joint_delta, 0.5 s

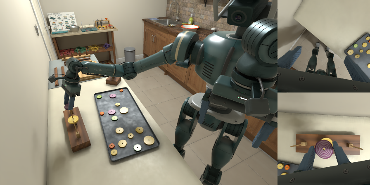R joints 40 50 0 66 -137 92 -8, 529 -589 181, 36 -7 -93, -19 -98 0, 45. L joints 122 21 -100 80 -61 97 -122, 474 81 403, 0 0 -100, 0 -100 0, 110. Torso joints 494. Base. Camera 807 68 690, -65 -49 -57, -60 80 0

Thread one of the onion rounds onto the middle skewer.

R485497501496502483499498
